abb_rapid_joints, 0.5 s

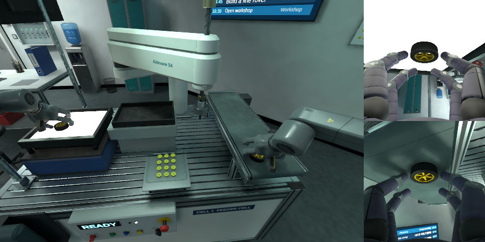R joints 18 97 -23 125 -120 60 150, 583 -388 34, 59 -18 -79, 28 96 0, 75, tips 22 -47 176, 22 47 176, -22 46 176, -22 -46 176. L joints 100 57 -117 48 -71 42 87, 865 587 52, 61 10 -79, -17 99 0, 75, tips 22 47 176, 22 -47 176, -22 -26 173, -22 26 172. Torso joints 667. Camera 138 -8 526, 81 -7 -57, -9 -100 0
T_ROB_R: MoveAbsJ [17.7,96.8,-22.6,124.9,-120.0,59.6,149.9], vmax, fine, tool0;
T_ROB_R: g_MoveTo 74.9;
T_ROB_R: Set_thumb [22.1,-47.0,176.0];
T_ROB_R: Set_index [22.1,47.1,176.3];
T_ROB_R: Set_middle [-22.1,46.4,176.0];
T_ROB_R: Set_ring [-22.1,-45.8,176.1];
T_ROB_L: MoveAbsJ [100.2,56.7,-117.1,47.8,-71.4,42.4,87.0], vmax, fine, tool0;
T_ROB_L: g_MoveTo 75.1;
T_ROB_L: Set_thumb [22.1,47.0,176.1];
T_ROB_L: Set_index [22.1,-47.4,176.2];
T_ROB_L: Set_middle [-22.1,-25.9,172.5];
T_ROB_L: Set_ring [-22.1,25.9,172.5];
Set_torso [667.2];

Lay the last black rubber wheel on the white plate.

T_ROB_R: g_MoveTo 74.5;
T_ROB_R: Set_thumb [22.1,-47.3,175.9];
T_ROB_R: Set_index [22.1,47.2,176.2];
T_ROB_R: Set_middle [-22.1,46.2,176.1];
T_ROB_R: Set_ring [-22.1,-46.2,176.1];
T_ROB_L: g_MoveTo 74.1;
T_ROB_L: Set_index [22.1,-47.1,176.1];
T_ROB_L: Set_middle [-22.1,-45.3,175.4];
T_ROB_L: Set_ring [-22.1,45.3,175.4];
